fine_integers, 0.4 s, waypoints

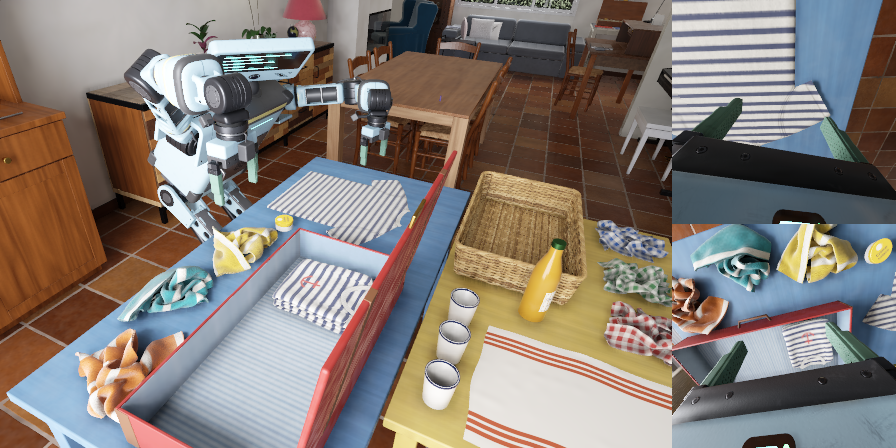R 500 -539 299, 0 1 -100, 0 100 1, 110. L 573 148 133, 0 0 -100, 24 97 0, 110. Base. Camera 1039 -1194 740, -34 77 -54, 90 43 4
50024,-53867,29881,2,-31398,-93,11000,57253,14805,13346,3834,31176,-55,11000,0,0,0

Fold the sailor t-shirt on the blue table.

49912,-54063,30260,-300,-32284,-1514,11000,62581,21851,10971,5191,30953,-13,11000,-11,16,0
